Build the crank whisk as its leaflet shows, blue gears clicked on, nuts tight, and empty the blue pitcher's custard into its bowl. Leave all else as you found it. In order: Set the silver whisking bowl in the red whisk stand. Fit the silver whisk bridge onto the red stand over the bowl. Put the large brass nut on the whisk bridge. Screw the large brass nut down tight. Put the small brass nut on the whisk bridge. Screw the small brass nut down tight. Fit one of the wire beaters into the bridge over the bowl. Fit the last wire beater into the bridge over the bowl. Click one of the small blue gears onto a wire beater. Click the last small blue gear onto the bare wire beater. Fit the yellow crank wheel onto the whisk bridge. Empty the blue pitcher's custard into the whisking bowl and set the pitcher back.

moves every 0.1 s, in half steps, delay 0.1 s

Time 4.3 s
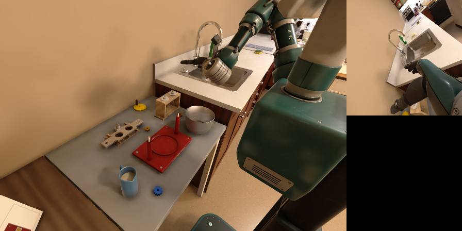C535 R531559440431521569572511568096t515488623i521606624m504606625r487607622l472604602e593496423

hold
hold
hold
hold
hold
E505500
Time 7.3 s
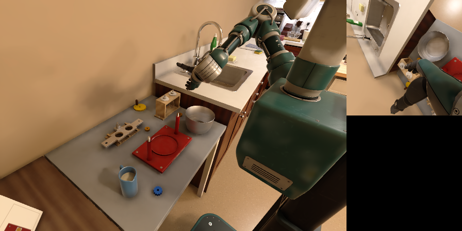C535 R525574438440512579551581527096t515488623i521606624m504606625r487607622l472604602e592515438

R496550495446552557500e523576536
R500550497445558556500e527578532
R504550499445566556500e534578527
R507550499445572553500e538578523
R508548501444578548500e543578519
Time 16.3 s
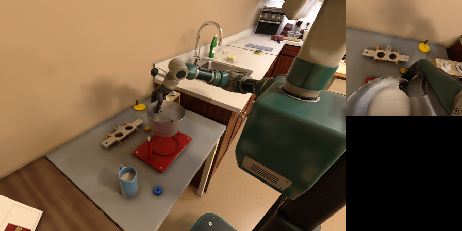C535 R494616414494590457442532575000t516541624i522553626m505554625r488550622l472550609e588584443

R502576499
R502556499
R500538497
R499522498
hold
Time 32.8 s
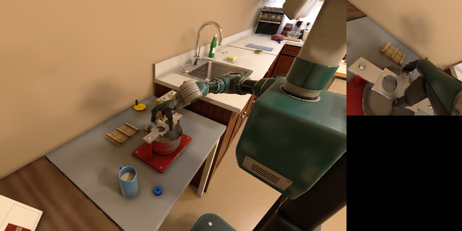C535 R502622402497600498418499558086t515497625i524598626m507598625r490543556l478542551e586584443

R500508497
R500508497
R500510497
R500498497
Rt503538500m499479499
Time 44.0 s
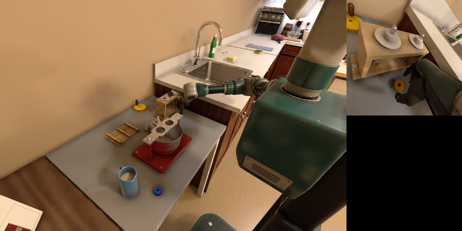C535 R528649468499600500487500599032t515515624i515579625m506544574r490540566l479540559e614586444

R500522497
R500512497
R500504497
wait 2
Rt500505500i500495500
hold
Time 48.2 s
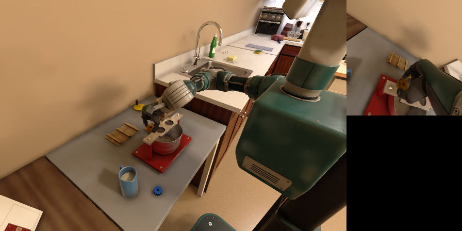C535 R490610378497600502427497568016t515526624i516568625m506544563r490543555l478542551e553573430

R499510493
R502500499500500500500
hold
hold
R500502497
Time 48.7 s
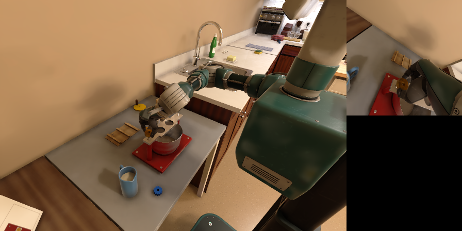C535 R489613376499600500426499568016t515526624i516568625m506544563r490543555l478542551e552570429

R500506497
R499508498
R500510500
R500510500
R500508500
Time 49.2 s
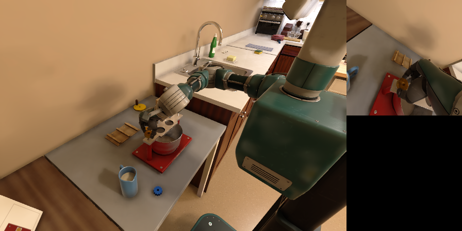C535 R489615376499600500426499568016t515526624i516568625m506544563r490543555l478542551e552571429

R499508498
R500508497
R500510497
R499512498
R500512500
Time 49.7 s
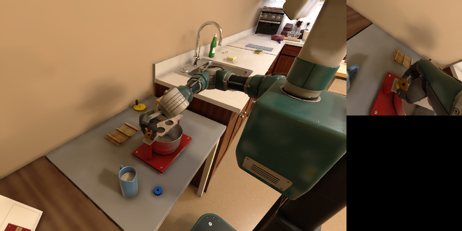C535 R489617377499600500426499567016t515525624i516568625m506544563r490543555l478542551e552572429

R500510500
R500498497
R500498500
hold
hold
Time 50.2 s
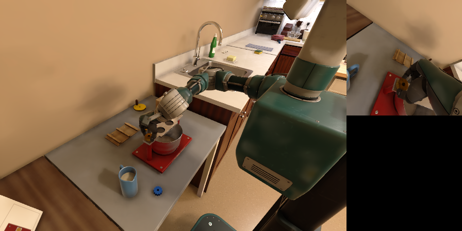C535 R488618376499600500426500567016t516525624i516567625m506544563r490543555l478542551e553573429

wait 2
Ri502486496
Rt500502499i500498499m500500502r500500501l500500501
Rt500495500i500505500m500500503r500499502l500499502
Rt496496500i504504500r500499503
Rt489500500i511501500m500500502l501499502
Rt483505500i515495500m500500502r500500502
Rt484509500i513493500l501500502
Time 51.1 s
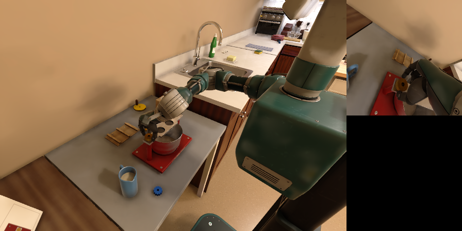C535 R489618377499600500426499568022t511521624i521571625m506544566r490542558l478541553e553573429

Rt492510500i506492500m500500502r500500501
Rt503512500i498489499r500500501
Rt511515499i493486497
Rt512515498i492486495
Rt514510499i494490496m500500501
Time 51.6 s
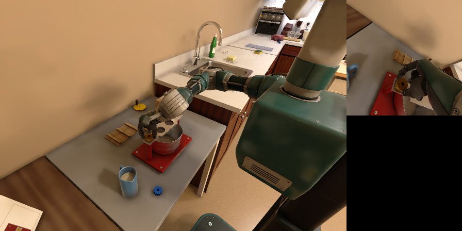C535 R489618377499600500426499568006t498531625i531559625m506544569r490542560l479541555e553573429

Rt514509499i493491496r500500501l500500501
Rt515510498i492491495
Rt516511497i492491495
Rt515513496i492490495
Rt515514496i493489496
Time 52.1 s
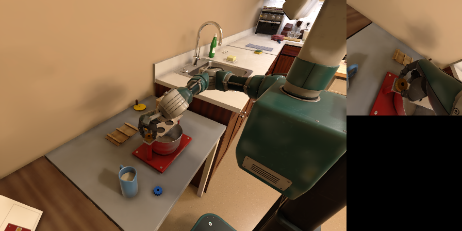C535 R489618377499600500426499568011t503527625i526562624m506544570r490542561l478541556e553573429

Rt514516496i494488496
Rt512517495i496487496
Rt510518495
Rt505499499i498504500
Rt503496499i499506500
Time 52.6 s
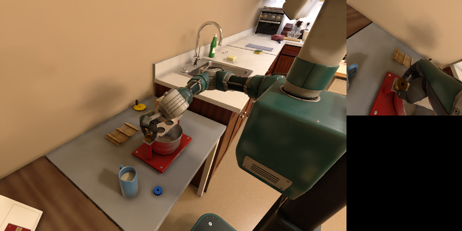C535 R489618377499600500426499568016t515524625i515566625m506544570r490542561l478541556e553573429

Rt500497500i501506500
Rt492499500i507502500
Rt484503500i514497500
Rt482508500i517492500
Rt488509500i511492500
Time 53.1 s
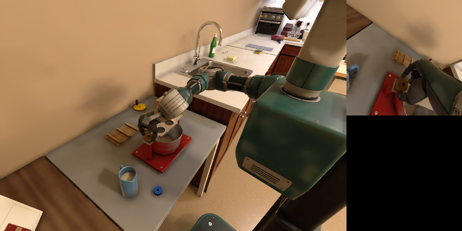C535 R488618377499600500426499567021t509521624i523571625m506544570r490542561l478541556e553573429

Rt498511500i502490499
Rt507514499i494487497
Rt512516498i492485496
Rt514511500i494490497
Rt514510499i493490496m500500501
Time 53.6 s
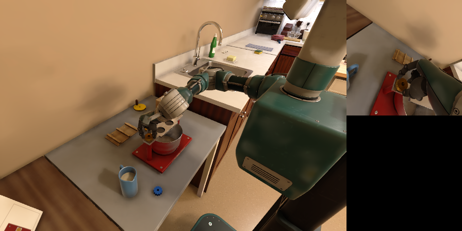C535 R489618377499600500426499568006t499531625i531559624m506544570r490542561l478541556e553573429

Rt514511498i492491496
Rt515511497i492490495
Rt515513496i492490495
Rt515514496i492489495
Rt515516496i493488496
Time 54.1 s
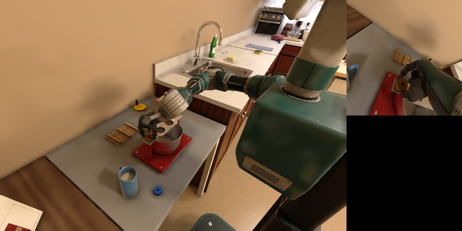C535 R489618377499600500426499568013t504526625i526563625m506544571r490542561l478541556e553573429

Rt513517495i494487495
Rt511519495i497486496
Rt505501499i497502500
Rt502498499i498505500
Rt501497500i499505500
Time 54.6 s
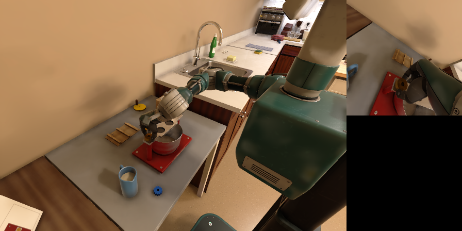C535 R489618377499600500426499567018t517523625i515567625m506544571r490542561l478541556e553573429

Rt495498500i504503500
Rt487502500i512499500
Rt482507500i517494500
Rt484509500i514492500
Rt494510499i506491499
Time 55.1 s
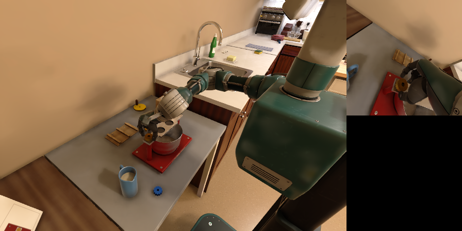C535 R488618377499600500426499568019t505523625i527569625m506544571r490542561l478541556e553573429

Rt504513499i497488498
Rt511515498i492486496
Rt514511500
Ri494491497
Rt514510499i493491496
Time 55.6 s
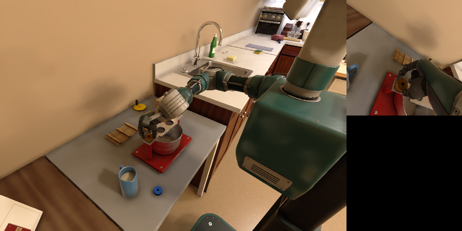C535 R489618377499600500426499568006t499531624i531559624m506544571r490542561l478541556e553573429

Rt514511498i492491496
Rt515512496i492490495
Rt515513496i492490495
Rt515515495i493489495
Rt514516496i494488496
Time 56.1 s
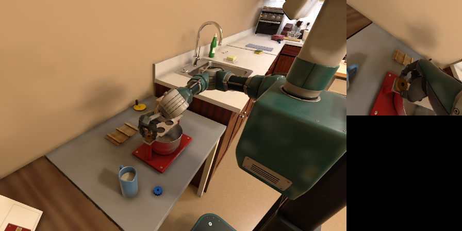C535 R489618377499600500426499567014t506526625i523564625m506544571r490542561l478541556e553573429

Rt512518495
Rt506501499i497502500
Rt503498499i498504500
Rt502497499i498506500
Rt498498500i502504500
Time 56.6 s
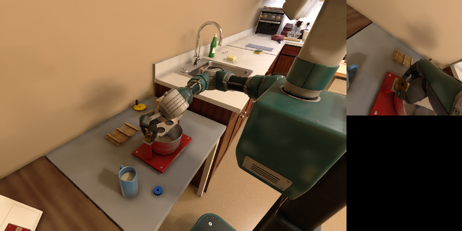C535 R489618377499600500426499567019t516523624i515568625m506544571r490542561l478541556e553573429

Rt490500500i509501500
Rt483504500i516496500
Rt482508500i516492500
Rt490510500i509491500
Rt500512500i500489499
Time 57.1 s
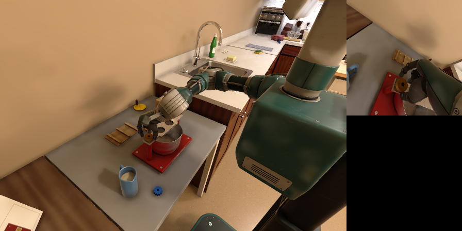C535 R488618377499600500426499568017t500524624i530568625m506544571r490542561l478541556e553573429

Rt509514499i493486497
Rt513516498i492486495
Rt514511499i493490496
R499500498t514510499
Rt515511498i493491496
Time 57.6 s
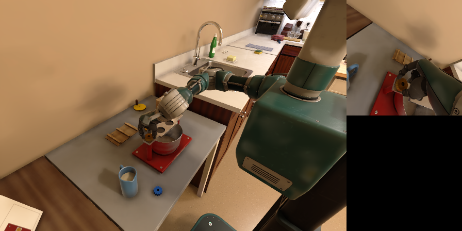C535 R489618377499600500426499568007t499530624i531559624m506544571r490542561l478541556e553573429

Rt515512497i492491495
Rt515514496i491490495
Rt515515496i492489496
Rt514516496i494488496
Rt512518495i496487496
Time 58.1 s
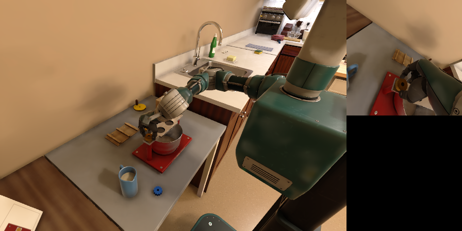C535 R489618377499600500426499568015t509524625i522565625m506544571r490542561l478541556e553573429

hold
Rt503500499i497503500
Rt502497499i498506500
Rt500497499i499506500
Rt494499500i506503500
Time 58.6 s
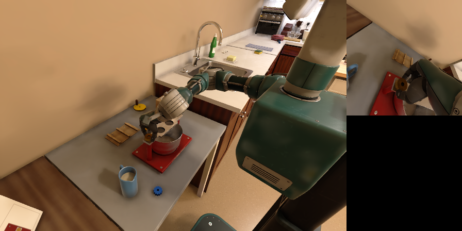C535 R489618377499600500426499567020t516522624i515568625m506544571r490542561l478541556e553573429

Rt486503500i513498500
Rt482507500i517493500
Rt486509500i512491500
R500500497t496510500i504491499
Rt506513499i496488497
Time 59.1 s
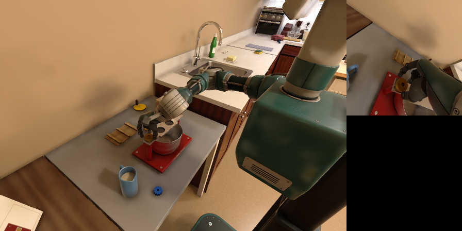C535 R488618377499600500426499568014t498526624i532565625m506544571r490542561l478541556e553573429

Rt512515499i492486496
Rt514511500
Rt513510499i493491497
Rt514510498i493491496
Rt514511497i492491495
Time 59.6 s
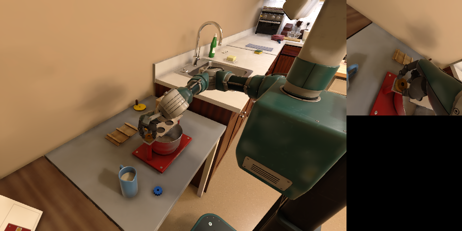C535 R489618377499600500426499568007t500530625i530559625m506544571r490542561l478541556e553573429

Rt515513496i492490495
Rt515514496i492490495
Rt515516496i494489496
Rt513517496i495487496
Rt511518495
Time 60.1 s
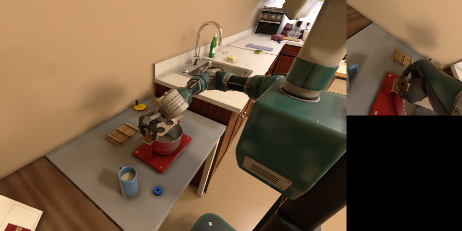C535 R489618377499600500426499567016t509524625i520565624m506544571r490542561l478541556e553573429

Rt506501499i497502500
Rt504498499i499505500
Rt503497499i499506500
Rt497498500i503504500
Rt488500500i510500500
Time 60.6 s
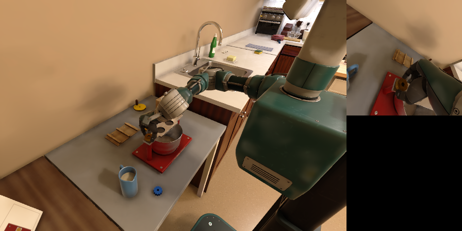C535 R488618377499600500426499567021t518522624i515571625m506544571r490542561l478541556e553573429

Rt482505500i516494500
Rt483509500i515492500
Rt492510500i508491500
Rt503512500i499489498
Rt510515499i492486496
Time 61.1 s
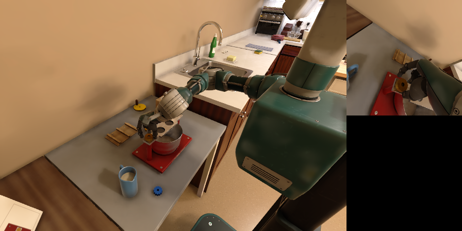C535 R488618377499600500426499568012t497528624i534564625m506544571r490542561l478541556e553573429

Rt512516498i492486495
Rt514511499i494490497
R499500498i493491497
Rt515511498i492491496
Rt515512497i492491495
